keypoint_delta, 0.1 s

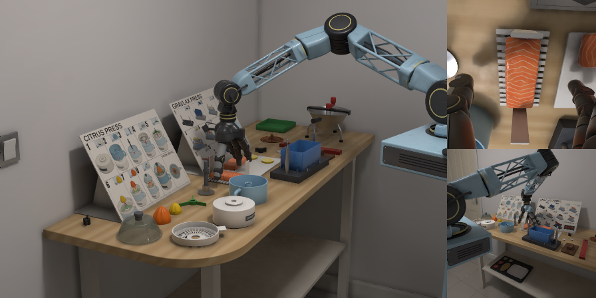R 17 755 2326, 2 100 2, 47 -3 88, 147, tips 0 -87 178, 30 115 165, 0 84 180, -30 110 168. Base. Camera 813, 0 28 96, 100 0 0

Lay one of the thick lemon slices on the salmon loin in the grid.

R500500500497500495502500505t500494498i500509492m500507498r500515488
